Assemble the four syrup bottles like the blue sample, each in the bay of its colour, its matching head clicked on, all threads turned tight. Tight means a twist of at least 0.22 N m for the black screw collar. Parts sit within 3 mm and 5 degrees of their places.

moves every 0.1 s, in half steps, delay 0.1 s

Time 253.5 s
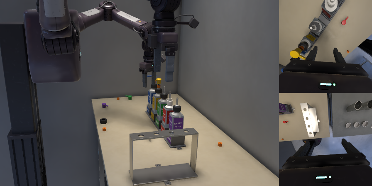C517 R516546452500600500522500402110e444467427 L506599608500600501435500424055e450502647

L401540514500462500500e442522542
L401542512500462500500e441530540
L403544515500462500500e441532534
L403546515500462500500e438536530
L405546514500462500500e432548529
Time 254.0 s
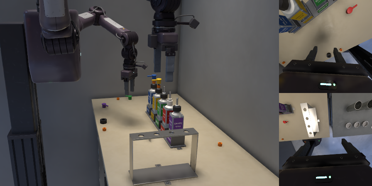C517 R516546452500600500522500402110e444467427 L477612612500600501470501405055e432510658

L406550512499462502500e429550525
L410554513500462500500e424552520
L412556512500462500500e419548510
L417564511500464500500e427540506
L425570510500464500500e441530502
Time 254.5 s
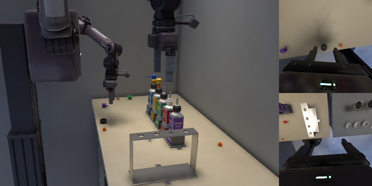C517 R516546452500600500522500402110e444466427 L455626616499600500502500400055e410523663

L443576509500466500500
L462578507500472500500
L482560503500484500500
L494538500
L499516497
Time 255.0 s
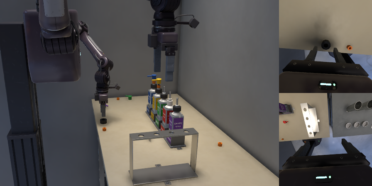C517 R516546452500600500522500402110e444467428 L446645617499600500523501403055e409528663

L498504499
hold
hold
hold
hold
L501498498
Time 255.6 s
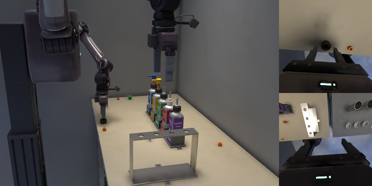C517 R516546452500600500522500402110e444467427 L446645617499600500522500403055e409528663

hold
L499500497
hold
hold
hold
L500510500
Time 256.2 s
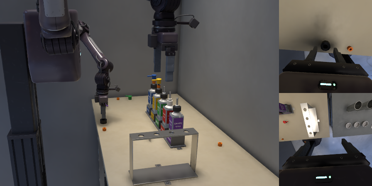C517 R516546452500600500522500402110e444467427 L447645617499600500522500403055e409528663

L498520499
L498524499
L498526499
L498524499
L498522499
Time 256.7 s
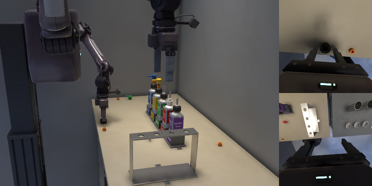C517 R516546452500600500522500402110e444467427 L447651617499600500522500403055e414531662

L498518499
L498514499
hold
hold
hold
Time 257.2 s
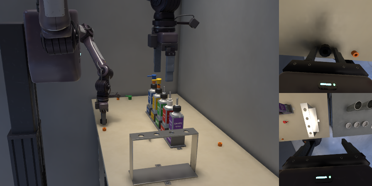C517 R516546452500600500522500402110e444467427 L447655617499600500522500403055e415532662

L498500499500498500476
hold
hold
hold
hold
L498498499
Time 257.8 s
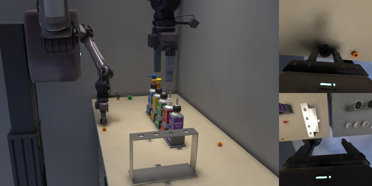C517 R516546452500600500522500402110e444467427 L447655617499600500523500403037e416533662

hold
hold
L498490499
L498476499500500500490
L504454499
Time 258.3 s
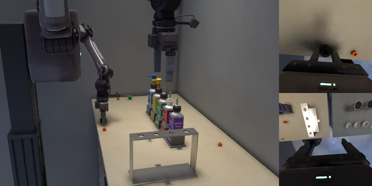C517 R516546452500600500522500402110e444467427 L447652617499600500523500403037e414531662

L509428497
L525416489
L544418481
L560424475
L571432470
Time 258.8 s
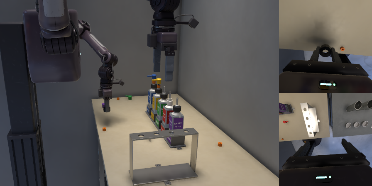C517 R516546452500600500522500402110e444467428 L458630612499600500523500403037e414527662

L576438468
L577442468
L578444466
L580446467e579478475
Re506498500 L581450465e582458467
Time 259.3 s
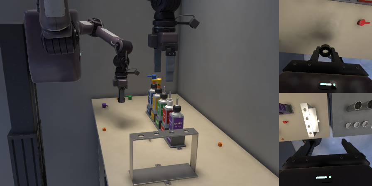C517 R516546452500600500522500402110e444466427 L478615604499600500523500403037e435523657

L581452465e579442462
L582452466e573440456
L584452466e569446449
L582454466e562444444
L582454467e557454441
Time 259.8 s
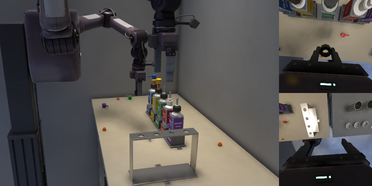C517 R516546452500600500522500402110e444467427 L504601593499600500523501403037e455507644

L584454468e552470441
L585456464499502497500e551470434
L585460464e549466425
L584464466e548478421
L579472469
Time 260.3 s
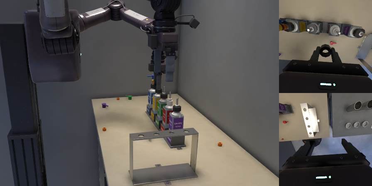C517 R516546452500600500522500402110e444467427 L528591583499600500522500403037e468498625

L567488473
L548504482
L523514493
L504516499
L497508503
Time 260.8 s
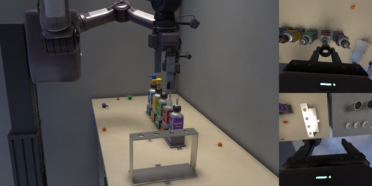C517 R516546452500600500522500402110e444467427 L537592579499600500522500403037e475501614

hold
hold
hold
hold
hold
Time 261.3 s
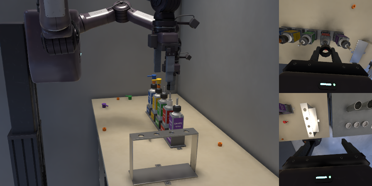C517 R516546452500600500522500402110e444467427 L537593579500600500522500403037e475501614

L494498504
hold
hold
hold
hold
L497510501
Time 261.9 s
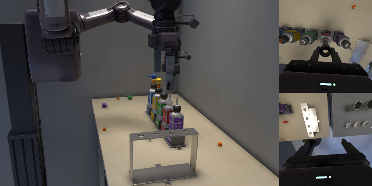C517 R516546452500600500522500402110e444467427 L537593579500600500523500403037e474501615

L496522501500498500500
L495526503
L497526503500500500500
L497528501
L497530501
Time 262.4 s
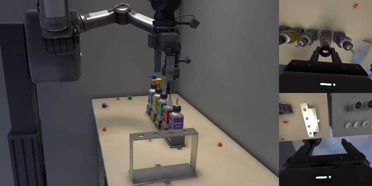C517 R516546452500600500522500402110e444467427 L537600579499600500523500403037e476505614

L497528501
L497524501
L496518501
L496514501
hold
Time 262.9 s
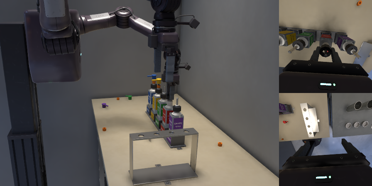C517 R516546452500600500522500402110e444467427 L537606579499600500523500403037e477508614

hold
L497498501
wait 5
L497500501
L497502501
L497502501
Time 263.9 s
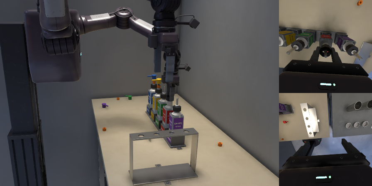C517 R516546452500600500522500402110e444467427 L537607579499600500523500403037e477509614

L497502501
L497504501
L497504501500492500500
L497502503500454500500
L497500503500414500500
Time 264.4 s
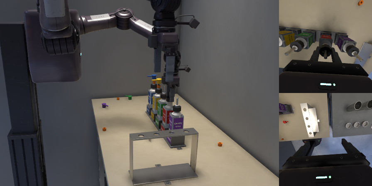C517 R516546452500600500522500402110e444467427 L537608579499600500537500407037e477511614

L495502503500396500500
L495502503500392500500e501524503
L497502501500392500500e503512499
L498500499500394500500e501504496
L496502501500394500500e502502492
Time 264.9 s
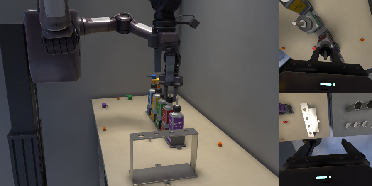C517 R516546452500600500522500402110e444467427 L537609580500600499596500473037e477515616

L496502501500408500500
L497500501500480500500
L497500503500556500490
L497502503500596500490
L497502503500604500490
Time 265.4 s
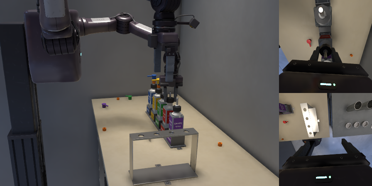C517 R516546452500600500522500402110e444467427 L537609579500600499597500477038e477514615

L497502501500604500500
L497502501500604500500
L497502501500604500500
L497502501500606500500
L497502501500606500500
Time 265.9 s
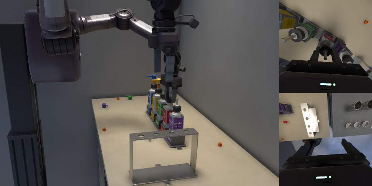C517 R516546452500600500522500402110e444467427 L537609579499600500535500406038e477508612

L497502501501606498500e504494489
L497502501501604498500e503508497
L497502503500604500500e503510497
L497502501498606499500e501502498
L497502501498606499500e501500496
